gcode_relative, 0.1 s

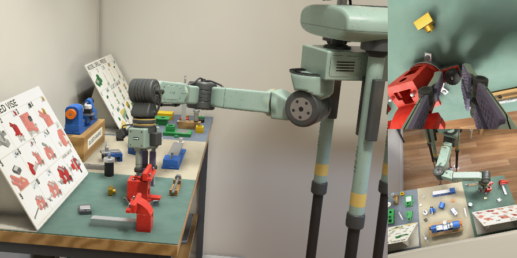R 720 98 845, 0 14 -99, -57 -81 -11, 29. Base. Camera 836 1540 1355, -17 -96 -24, -99 16 4

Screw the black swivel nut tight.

G91 G1 X0.1 Y0.9 Z0.4 A-2.0 B-0.4 C2.3 S29.1
